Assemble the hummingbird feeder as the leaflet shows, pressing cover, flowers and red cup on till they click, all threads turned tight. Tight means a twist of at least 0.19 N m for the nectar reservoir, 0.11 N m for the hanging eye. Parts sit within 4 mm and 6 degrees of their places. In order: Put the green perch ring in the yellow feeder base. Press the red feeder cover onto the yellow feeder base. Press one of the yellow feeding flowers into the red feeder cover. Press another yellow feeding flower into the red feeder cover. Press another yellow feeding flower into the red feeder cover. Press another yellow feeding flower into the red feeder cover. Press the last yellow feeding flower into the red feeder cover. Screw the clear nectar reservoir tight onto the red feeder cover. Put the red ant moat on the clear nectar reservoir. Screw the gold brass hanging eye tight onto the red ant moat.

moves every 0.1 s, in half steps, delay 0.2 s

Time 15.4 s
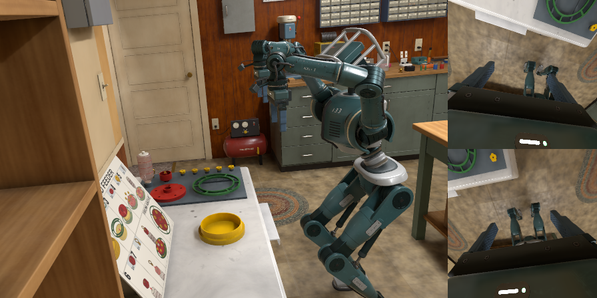C520 R537594649500600501488499599110e581553708 L542597560500600499488501599110e612563544

hold
R500496500 L500496500
R500488500e500488500 L500488500e500488500
R500474500e500472500 L500474500e500472500
R500462500e500460500 L500462500e500462500
R500454500e500458500 L500454500e499458502
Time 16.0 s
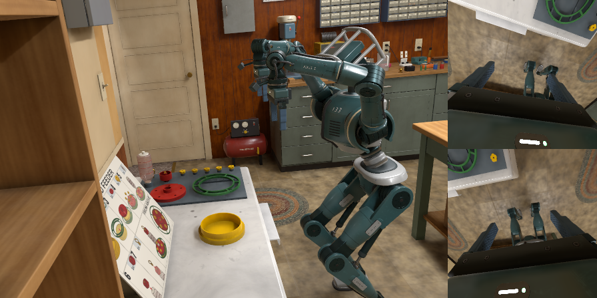C520 R537591649500600501488499599110e581550708 L542594560500600499488501599110e612560544

R500448500e500458497 L500448500e499456504
R500454500e500460497 L500452500e500458503
R500460500e500460500 L500458500e500460500
R500460500e500460500 L500462500e500460500
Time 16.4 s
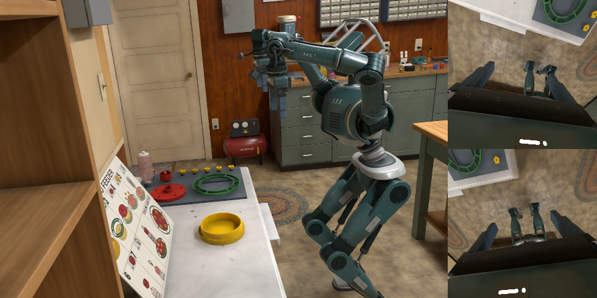C520 R537581649500600500488500599110e581543708 L541584560500600499488501599110e612553545

R500458500e500460500 L500460500e500460500
R500462500e500460500 L500462500e501460498
R500464500e500460500 L500462500e501460498
R500462500e500460500 L500462500e501460498
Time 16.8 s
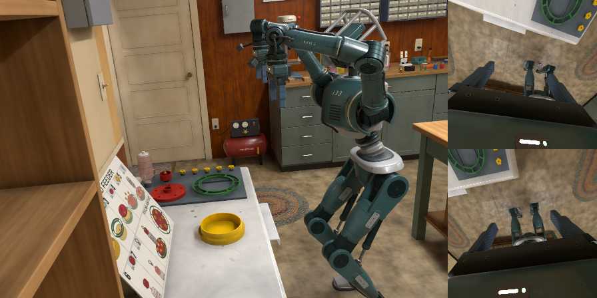C520 R537572649500600501488500599110e581534708 L542576560500600499488501599110e612544545

R500458500e500460500 L500458500e500460500
R500460500e500460500 L500460500e500460500
R500460500e500460500 L500462500e500460500
R500460500e500460500 L500460500e500460500
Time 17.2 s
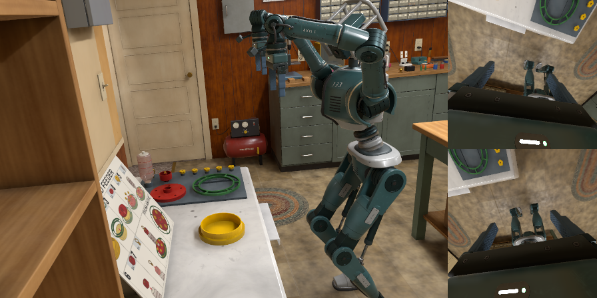C520 R537563649500600500488500599110e581526708 L542567560500600499488501599110e612535545

R500462500e500460500 L500462500e501460498
R500470500e499460504 L500470500e501462496
R500482500e499470504 L500482500e502474494
hold
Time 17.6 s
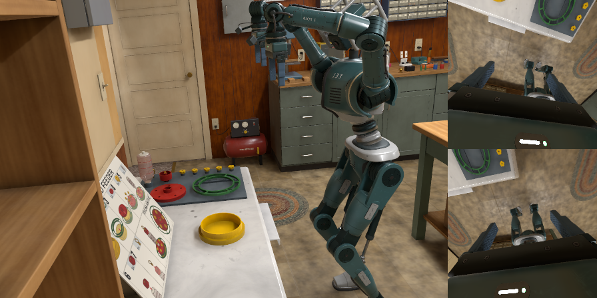C520 R537555649500600501488500599110e581517708 L542559560500600499488501599110e612526545

hold
L500500500
hold
hold
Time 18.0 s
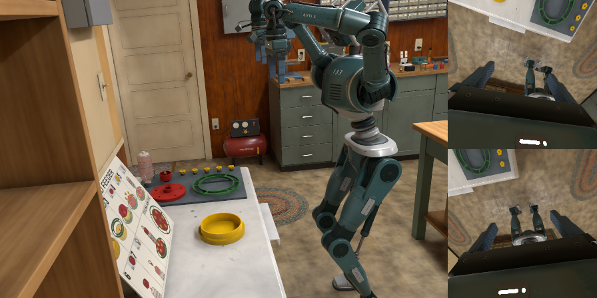C520 R537554649500600501488500599110e581513708 L542557560500600499488501599110e612523544

B501501501
R500500500 B505504507
B512509517
B520515527
B526521535
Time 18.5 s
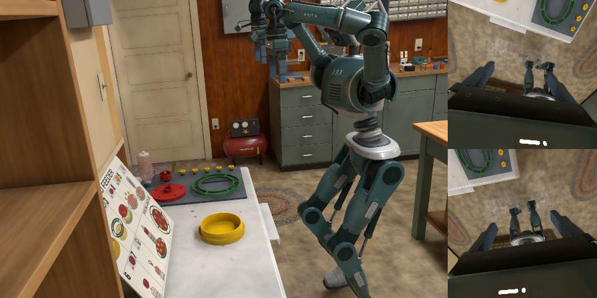C520 R535554645500600500486500599110e578513705 L542557556500600499486501599110e613523541

B531526543
B536530550
B540534556
B543537560
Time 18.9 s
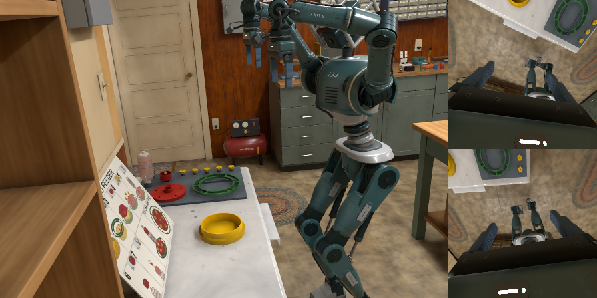C520 R525554619500600500474500596110e560513684 L543557531500600499473501596110e615523526

B544538563
B544538564
B544538564
B543537562
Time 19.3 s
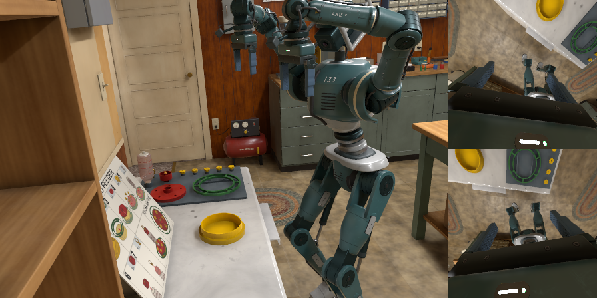C520 R517554583500600501458499591110e543513658 L549557500500600499458501591110e620523510

B541535558
B538532553
B533528547
B528523539
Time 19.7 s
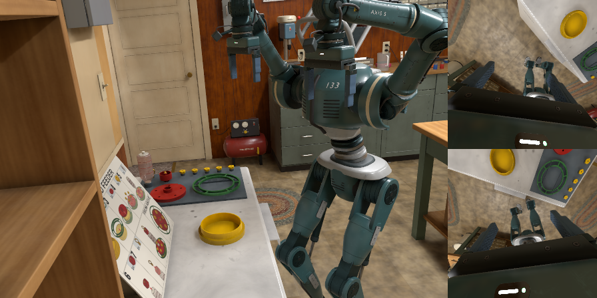C520 R515554543500600501442499582110e527513621 L562557467500600499442500581110e631523490

B522517530
B515512522
B508507512
hold
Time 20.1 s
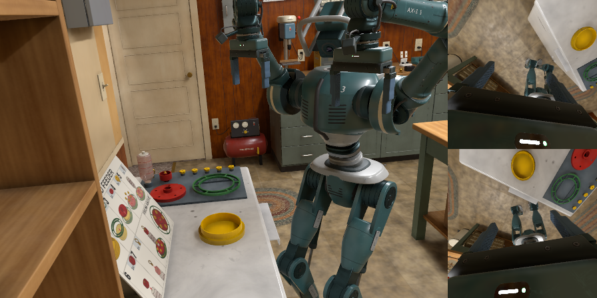C520 R518554518500600501433499574110e520513592 L574557448500600500433500574110e641523476

hold
hold
hold
hold
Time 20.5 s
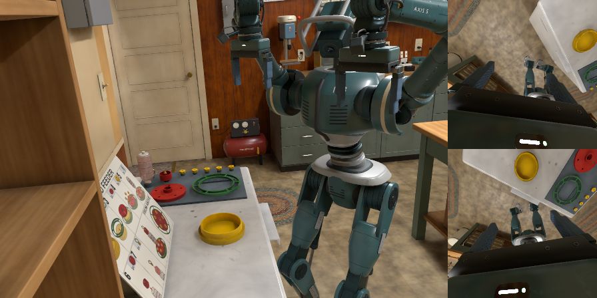C520 R518554517500600501432500574110e520513591 L575557447500600499432501574110e641523476

hold
hold
R489506504500504500460
R477514509500510500460
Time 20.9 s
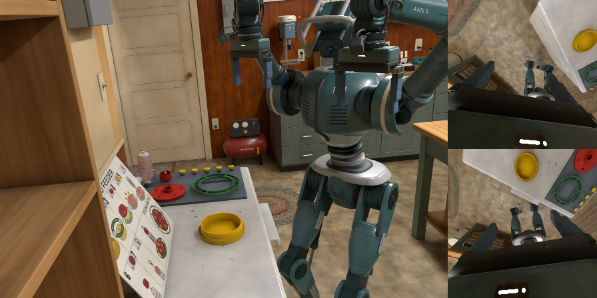C520 R518554517500600501432500574110e520513591 L575557447500600499432501574110e641523476

R453526518500518500460e463514521
R434538527500526500460e452520528
R420548534500532500460e447524536
R418554537500536500460e445528539
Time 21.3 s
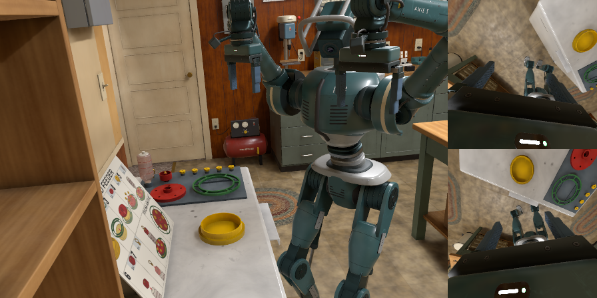C520 R511558520500600501440499580085e516514593 L575557447500600499432501574110e641523476

R421560543500536500460e444534544
R423562547500536500460e444540547
R430566550500538500461e445546551
R436570553500538500500e453544552
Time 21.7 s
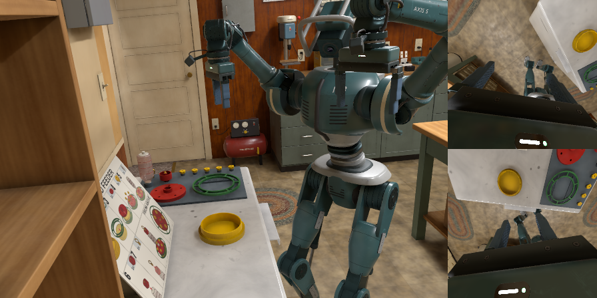C520 R494570528500600500464500593049e504521602 L575557447500600499432501574110e641523476

R445572558500536500500e456548557
R452574562502536501500e458556561
R464578566502536501500e462560565
R474580567500536500500e469564569
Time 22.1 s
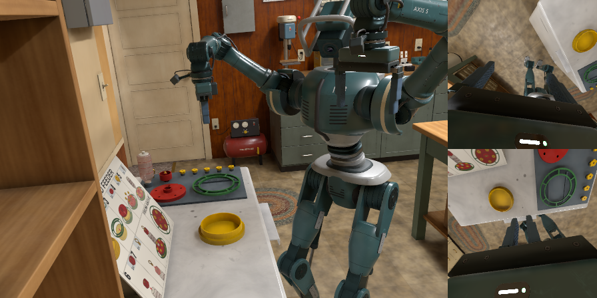C520 R480586541500600500491500600015e493531613 L575557447500600499432501574110e641523476

R485580569500536500500e478562571
R494580571500536500500e485564572
R505580571500536500500e491564572
R515580571500536500500e498568572
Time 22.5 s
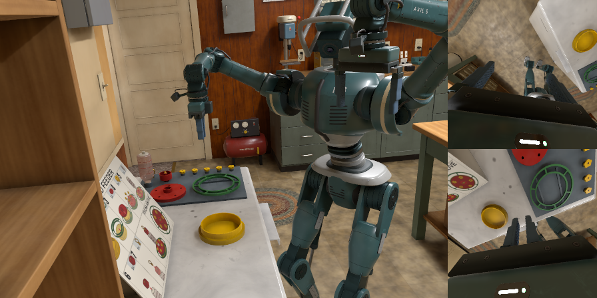C520 R475603556500600500519500598015e486545628 L575557447500600499432501574110e641523476

R523578571500538500500e507566572
R531576572500538500500e514572573
R538574570500536500500e522568572
R543572569500536500500e530566569
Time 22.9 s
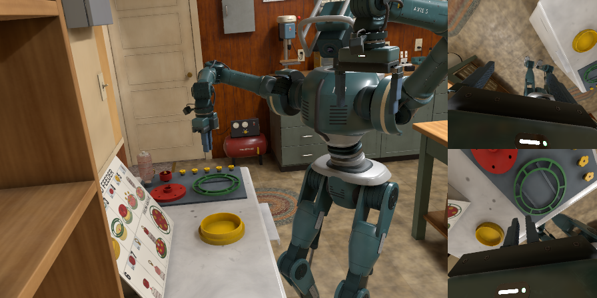C520 R479621571500600500546500589015e486559644 L575557447500600499432501574110e641523476

R549570569501536498500e536566565
R553568567501536498500
R554566563500536500500
R552562556502532501500
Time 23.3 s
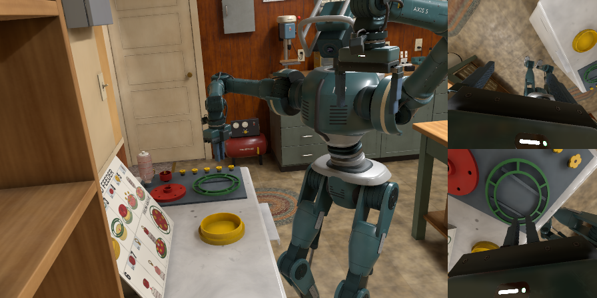C520 R491639588500600500571500571015e495577663 L575557447500600499432501574110e641523476

R541558544503524500500
R528550529500516500500
R515534516500510500500
R505518507
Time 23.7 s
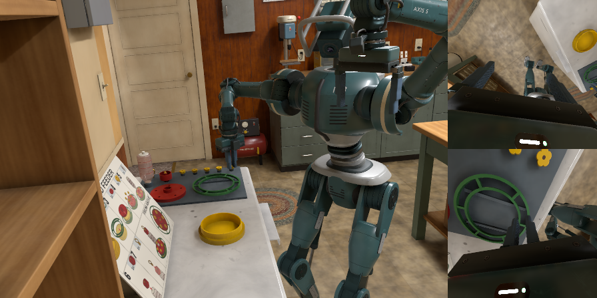C520 R499650597500600500582500557015e503583671 L575557447500600499432501574110e641523476

R500508500
hold
R500502500
hold
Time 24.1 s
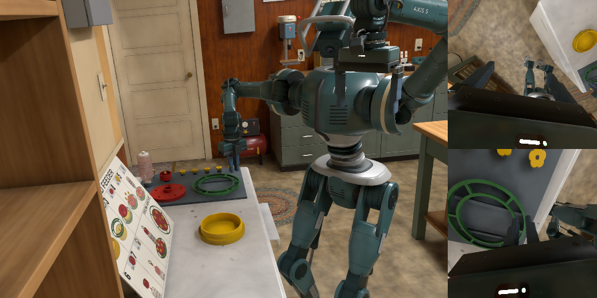C520 R500654599500600500584500554015e505584672 L575557447500600499432501574110e641523476

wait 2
R502508501
R504516501500498500500
R504528501
R503534500500498500500
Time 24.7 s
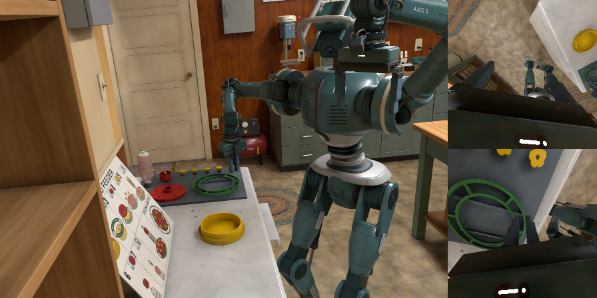C520 R500655599500600500584500555015e504584672 L575557447500600499432501574110e641523476

R502526501
R502514501
R500506500
R500504500
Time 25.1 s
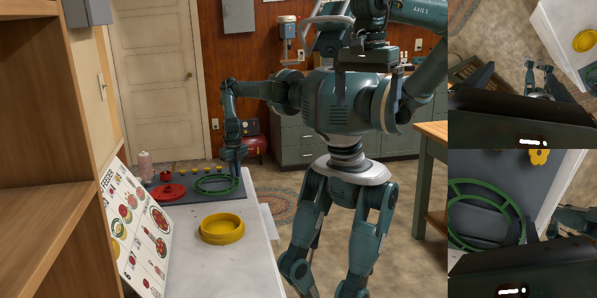C520 R501661599500600500583500556015e502583671 L575557447500600499432501574110e641523476

hold
R500502500500500500486
hold
hold
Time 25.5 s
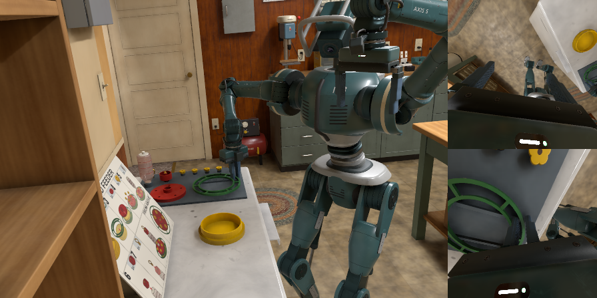C520 R501662599500600500583500556014e502583670 L575557447500600499432501574110e641523476

hold
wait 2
R500494500
R498486496500498500500
R484476481500494500500
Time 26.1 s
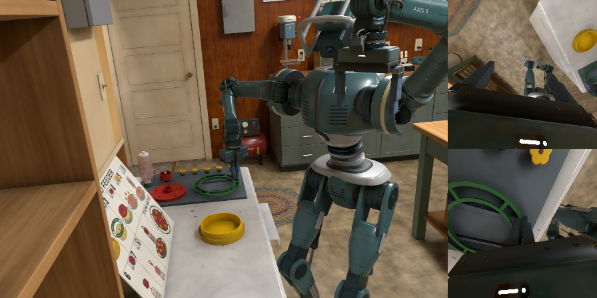C520 R501661599500600500583500556004e502583670 L575557447500600499432501574110e641523476

R466470463500490500500
R450470441500486500500
R444472425500484500500e440480429 Le500500500
R445476410499482502500
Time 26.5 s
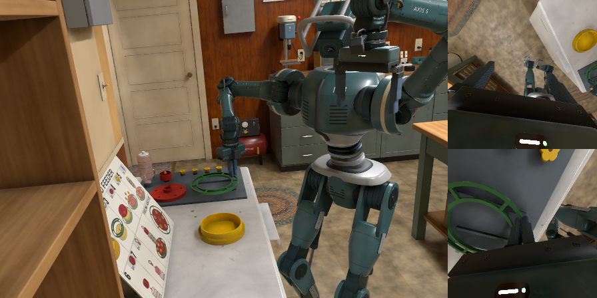C520 R496656593500600500580500560004e495580663 L575557447500600499432501574110e641523476

R455480405499480502500
R466480399499480502500
R478484394497480500500
R495488393497480500500e467480395
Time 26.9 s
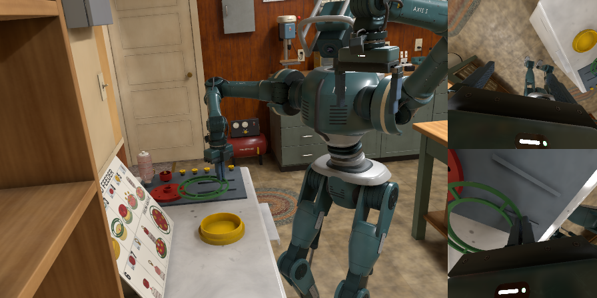C520 R486652576500600501572500570004e485577649 L575557447500600499432501574110e641523476

R511490396500480500500
R527492396499480502500
R540498399499480502500
R549502407499480502500
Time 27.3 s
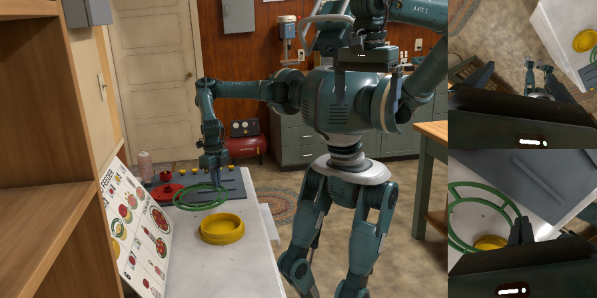C520 R485649553500600500560500580004e478573625 L575557447500600499432501574110e641522476

R552508418498482499500
R542516439498488499500e509506428
R530522460499492502500e508506451
R516518479499494502500e504506477
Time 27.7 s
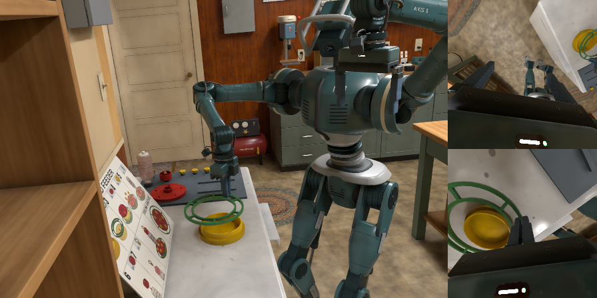C520 R495650533500600500548500588004e477574603 L575557447500600499432501574110e641522476

R505512494
R500508500
hold
R500502500
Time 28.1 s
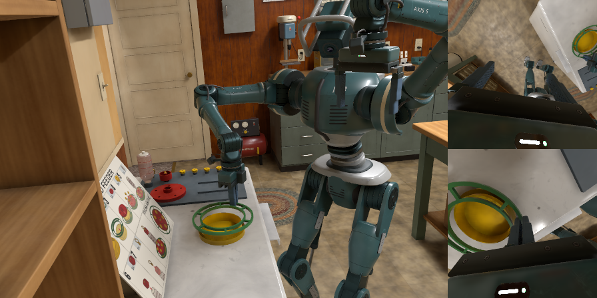C520 R499653527500600500544500590004e478575596 L575557447500600499432501574110e641523476

hold
hold
R499500502
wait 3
R498506499500504500500
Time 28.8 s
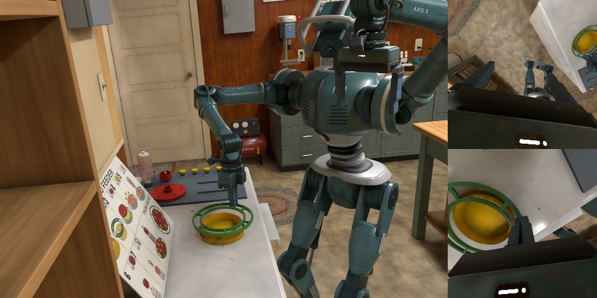C520 R499654527500600500544500590004e478576596 L575557447500600499432501574110e641523476

R497510500500506500500
R496512502500506500500
R496512502500506500500
R497512500
R500512500
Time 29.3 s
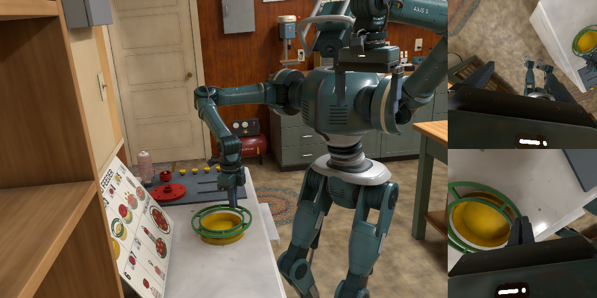C520 R498656527500600500547500588004e478576596 L575557447500600499432501574110e641523476

R501516498
R502522501500500500500
R500518500
R500512500
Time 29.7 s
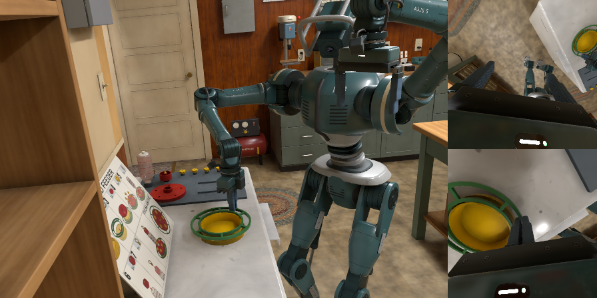C520 R498660527500600500548500588004e478579595 L575557447500600499432501574110e641523476

hold
R500502500
R500502500
hold
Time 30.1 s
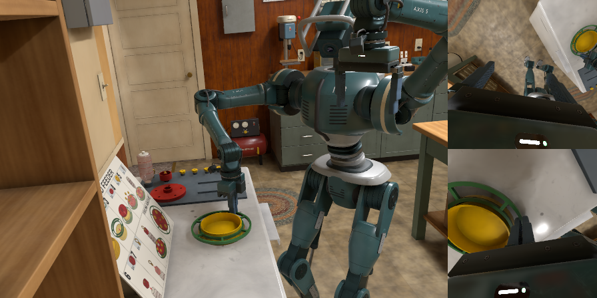C520 R498662527500600500548500588004e478580595 L575557447500600499432501574110e641523476

hold
hold
hold
R500502500500500500510
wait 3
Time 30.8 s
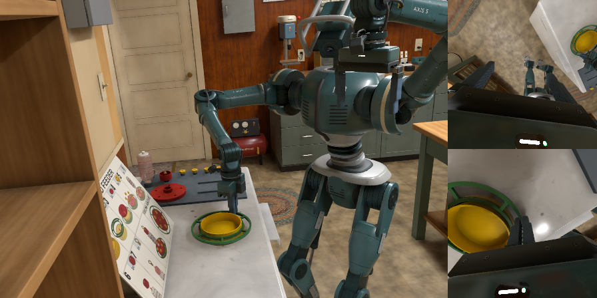C520 R498662527500600500548500588008e478580595 L575557447500600499432501574110e641523476

R500494500
R500488500
R500474500
R499458502
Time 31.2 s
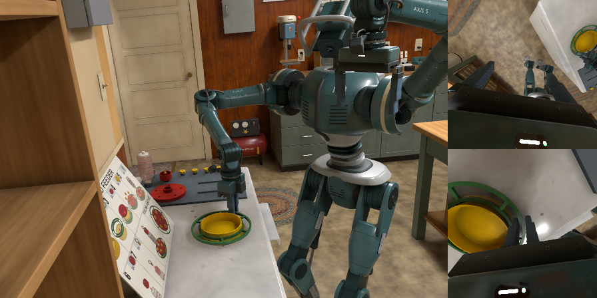C520 R498661527500600500548500588014e478580595 L575557447500600499432501574110e641523476

R489450506500502500500
R476452519
R457460534501506498500
R437468548501508498500
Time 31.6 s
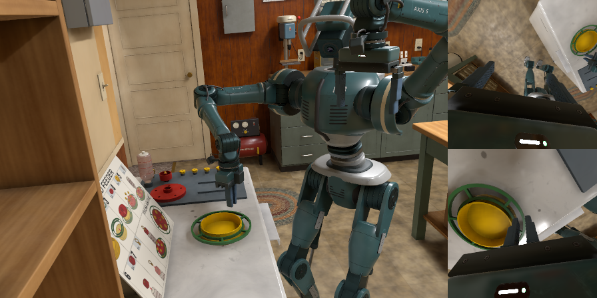C520 R496652529499600500549501587014e478576598 L575557447500600499432501574110e641523476

R424480561500508500500e495486575
R417486566500510500500
R415490567500512500536
R413494567502510501500
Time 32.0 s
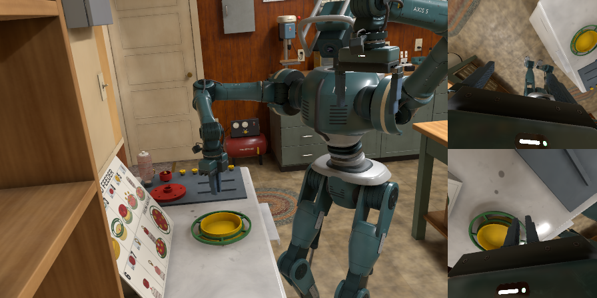C520 R482646540500600500554500584014e477572611 L575557447500600499432501574110e641523476

R414498569502510501500
R414500569500510500500
R414504569500510500500
R414506569502510501500e508500533
